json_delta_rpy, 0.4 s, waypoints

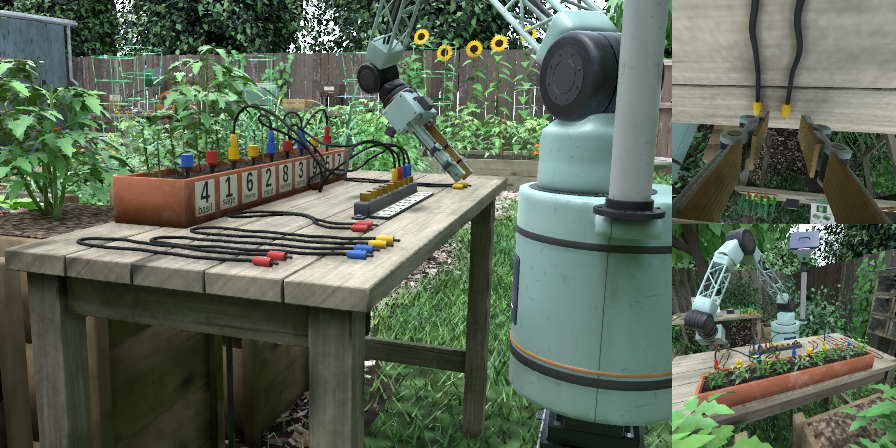R 359 -573 45, -70 13 -71, -18 -98 0, 43. Camera 20 1204 228, 35 -92 -18, -93 -36 1

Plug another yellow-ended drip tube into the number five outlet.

{"arm": {"position": {"x": -0.3, "y": -0.1, "z": -17.1}, "rotation": {"roll": 0.0, "pitch": -0.1, "yaw": 0.9}, "grip": 0.16}}
